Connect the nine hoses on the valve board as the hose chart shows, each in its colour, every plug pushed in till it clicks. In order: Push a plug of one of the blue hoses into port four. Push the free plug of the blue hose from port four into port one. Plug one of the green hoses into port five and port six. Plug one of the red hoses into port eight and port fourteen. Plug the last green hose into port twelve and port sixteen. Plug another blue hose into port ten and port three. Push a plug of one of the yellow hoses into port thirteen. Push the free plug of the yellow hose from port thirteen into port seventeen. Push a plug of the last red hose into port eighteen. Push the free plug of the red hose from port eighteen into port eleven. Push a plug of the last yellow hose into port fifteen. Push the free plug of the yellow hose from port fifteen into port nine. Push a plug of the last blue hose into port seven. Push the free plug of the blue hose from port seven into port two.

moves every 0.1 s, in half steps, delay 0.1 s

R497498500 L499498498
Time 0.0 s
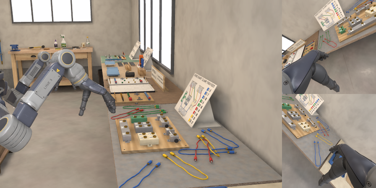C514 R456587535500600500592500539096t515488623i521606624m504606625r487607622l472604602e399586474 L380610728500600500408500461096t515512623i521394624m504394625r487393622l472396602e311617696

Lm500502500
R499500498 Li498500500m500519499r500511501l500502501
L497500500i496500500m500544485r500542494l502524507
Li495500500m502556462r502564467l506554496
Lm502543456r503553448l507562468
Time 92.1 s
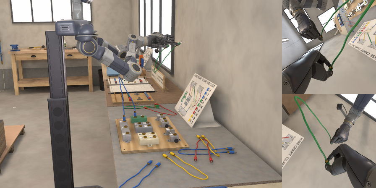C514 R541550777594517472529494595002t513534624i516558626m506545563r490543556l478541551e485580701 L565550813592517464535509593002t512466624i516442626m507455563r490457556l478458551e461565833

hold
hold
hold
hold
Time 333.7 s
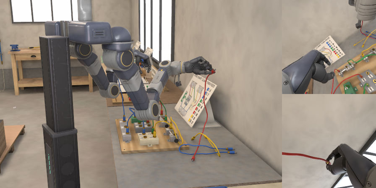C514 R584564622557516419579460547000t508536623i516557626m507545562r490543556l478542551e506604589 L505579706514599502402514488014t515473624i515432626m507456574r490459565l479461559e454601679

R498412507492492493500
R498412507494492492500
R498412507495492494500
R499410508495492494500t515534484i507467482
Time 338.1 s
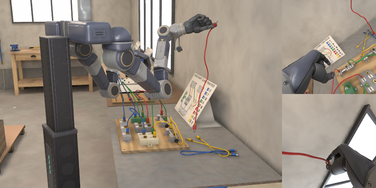C514 R585512628570499428564456563000t508536624i516557626m507545562r490543556l478542551e521584604 L505579706514599502402514488014t515473624i515432626m507456574r490459565l479461559e454601679

hold
hold
hold
hold
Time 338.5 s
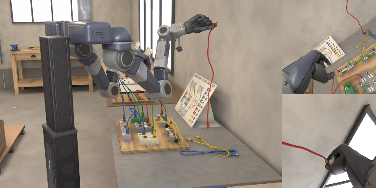C514 R585512628570499428564456563001t512535624i516558626m507545562r490543556l478542551e521584604 L505580706514599502402514488014t515473624i515432626m507456574r490459565l479461559e454601679

hold
hold
Rt506536482
hold
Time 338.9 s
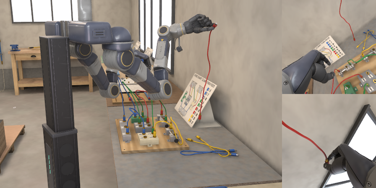C514 R585512628570499428564456563002t519535625i516557626m507545562r490543556l478542551e521584604 L505580706514599502402514488014t515473624i515432626m507456574r490459565l479461559e454601679

Rt502536482
hold
Rt501536482
hold
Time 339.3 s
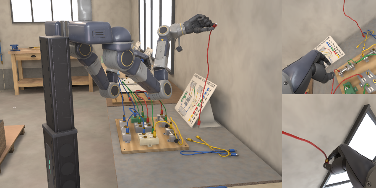C514 R585512628570499428564456563002t519535625i516557626m507545562r490543556l478542551e521584604 L505580706514599502402514488014t515473624i515432626m507456574r490459565l479461559e454601679

hold
Rt501536482
hold
Rt500535483
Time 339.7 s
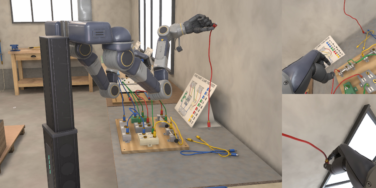C514 R585512628570499428564456563002t518535625i516557626m507545562r490543556l478542551e521584604 L505580706514599502402514488014t515473624i515432626m507456574r490459565l479461559e454601679

hold
hold
hold
hold
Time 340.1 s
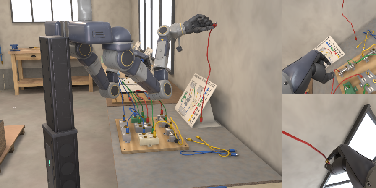C514 R585512628570499428564456563001t513535624i516558626m507545562r490543556l478542551e521584604 L505580706514599502402514488014t515473624i515432626m507456574r490459565l479461559e454601679

hold
hold
hold
hold
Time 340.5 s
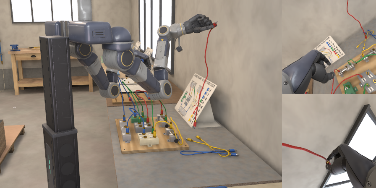C514 R585512628570499428564456563000t510536624i516557626m507545562r490543556l478542551e521584604 L505580706514599502402514488014t515473624i515432626m507456574r490459565l479461559e454601679

hold
Rt511534483i507466481
hold
hold
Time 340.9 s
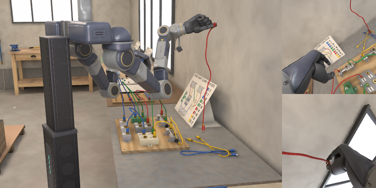C514 R585512628570499428564456563000t507536623i516557626m507545562r490543556l478542551e521584604 L505580706514599502402514488014t515473624i515432626m507456574r490459565l479461559e454601679

hold
Rt514534484
hold
hold
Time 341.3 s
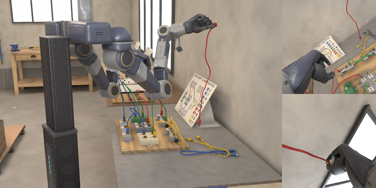C514 R585512628570499428564456563000t507536623i516557626m507545562r490543556l478542551e521584604 L505580706514599502402514488014t515473624i515432626m507456574r490459565l479461559e454601679

hold
hold
Rt515534483i507467482
hold
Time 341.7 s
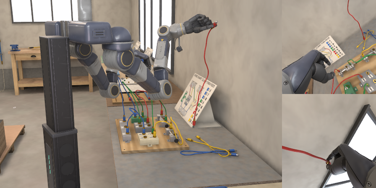C514 R585512628570499428564456563000t508536623i516557626m507545562r490543556l478542551e521584604 L505580706514599502402514488014t515473624i515432626m507456574r490459565l479461559e454601679

hold
hold
hold
hold
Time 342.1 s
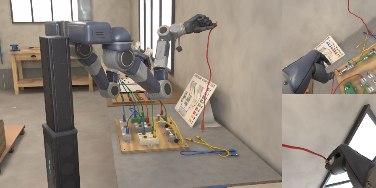C514 R585512628570499428564456563001t512535624i516557626m507545562r490543556l478542551e521584604 L505580706514599502402514488014t515473624i515432626m507456574r490459565l479461559e454601679

hold
hold
Rt504536482
hold
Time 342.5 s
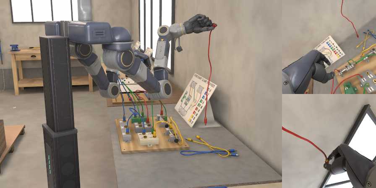C514 R585512628570499428564456563002t518535625i516557626m507545562r490543556l478542551e521584604 L505580706514599502402514488014t515473624i515432626m507456574r490459565l479461559e454601679

hold
hold
Rt502535483i507467482
hold
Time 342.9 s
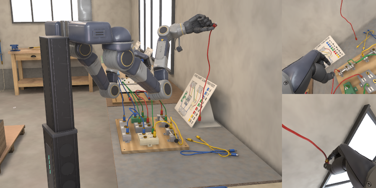C514 R585512628570499428564456563002t518535625i516557626m507545562r490543556l478542551e521584604 L505580706514599502402514488014t515473624i515432626m507456574r490459565l479461559e454601679

hold
hold
Rt501535483
hold
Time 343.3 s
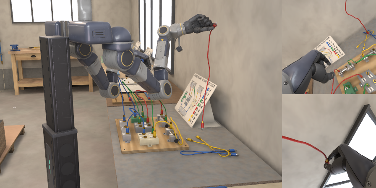C514 R585512628570499428564456563002t517535625i516557626m507545562r490543556l478542551e521584604 L505580706514599502402514488014t515473624i515432626m507456574r490459565l479461559e454601679

R496498491501498502500 L500498503
R493500478501494504500 L504494512
R491502457500486510500 L508496528
R486504433503476518500 L517502550
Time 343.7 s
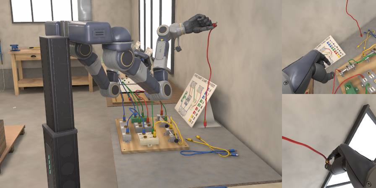C514 R584512626571500430564457564001t513535624i516558626m507545562r490543556l478542551e520585604 L505579707514599502402514488014t515473624i515432626m507456574r490459565l479461559e455601679

R482506414504470522500t505532486i506469484 L522512563
R481506407504468522500t507535483i507466481 L521524566500500500500
R482506404503468525500 L520532557
R482504404503468525500 L514528539
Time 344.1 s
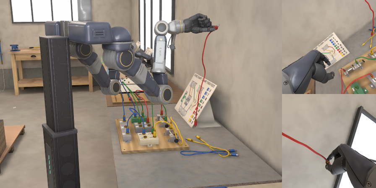C514 R581515607585515449553466578001t511535624i516557626m507545562r490543556l478542551e521588600 L510583722514599501402514488014t515473624i515432626m507456574r490459565l479461559e455598684

R480504405503466525500 L505520521
R480504405503466525500 L502510506
R483504416503470520500
R489502444503478515500
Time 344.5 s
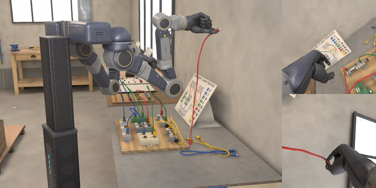C514 R578517588591532472537472589001t510535624i516557626m507545562r490543556l478542551e532577597 L512587727514599502402514488014t515473624i515432626m507456574r490459565l479461559e454599684

R494494468503486508500e538476447
R494496475500490507500t509533485i506468483e547506374
R493504473500492510500t509527489i505474488e537510354 L497498500
R496508471502490509500t509531486i505471485e516508384
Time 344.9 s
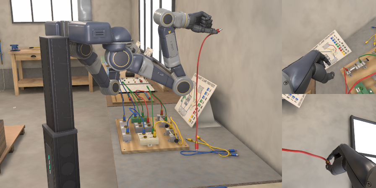C514 R576517580591538482530474592001t510535624i516557626m507545562r490543556l478542551e542571582 L512587727514599502402514488014t515473624i515432626m507456574r490459565l479461559e454599684

R494504472503488508500t510534484i506468483e506504416
R494504468503486510500t509531486i506471485e501500417
R489510448502478516500t508523492i503479491r499501499l500501499e492500392
R488520432504472519500t507518494i502484494e476510383
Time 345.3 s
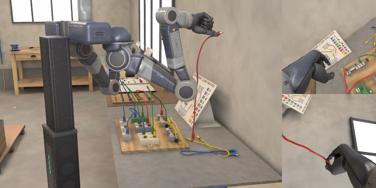C514 R575519573589545491522475594001t511535624i516557626m507545562r490543556l478542551e544571559 L512587726514599502402514488014t515473624i515432626m507456574r490459565l479461559e454599684

R491538437506470518500t507520493i502481492e461530410
R496556454507470517500t506524491i501477490e452550438
R500568470506472515500t505520493i502481492e446558457
R503574480506474515500t504518494i503483494e441558467
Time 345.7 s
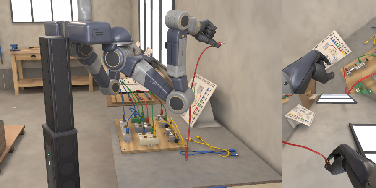C514 R574529562581557512505473596002t514535624i516558626m507545562r490544555l478543550e537577539 L512587726514599502402514488014t515473624i515432626m507456574r490459565l479461559e454599684

R503576483506476515500r500500501e440554472
R498574484506476515500l501499501e444544474
R494572492503478518500e449536478
R490572507502484523500e455528479
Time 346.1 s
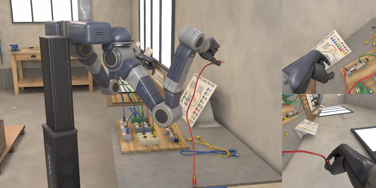C514 R574547559570565529491468594002t514535625i517558626m507545562r490544556l478542551e524589532 L512587726514599502402514488014t515473624i515432626m507456574r490459565l479461559e454599684

R481568531498490528500t503519493i502482493e456522478
R472564550495494534500t503518494e459514475
R469564560492496536500t503520493i503480492e462508476
R469564562492498536500t504524491i504477490e471504481
